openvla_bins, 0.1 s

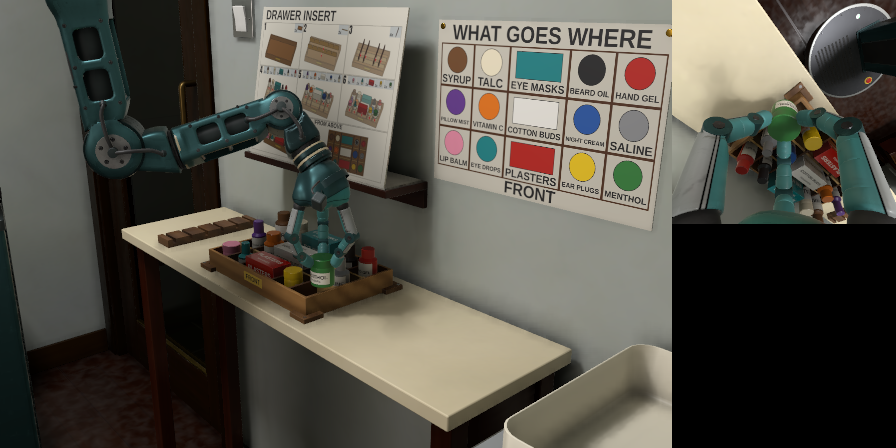R -22 54 1164, 1 95 30, -86 -14 49, 33, tips 0 -25 152, 22 13 151, -22 12 151. Base. Camera 1335, -1 -95 -31

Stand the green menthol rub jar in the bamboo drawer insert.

124 129 133 128 128 128 32 128 128 128 128 128 128 128 128 128 128 128 128
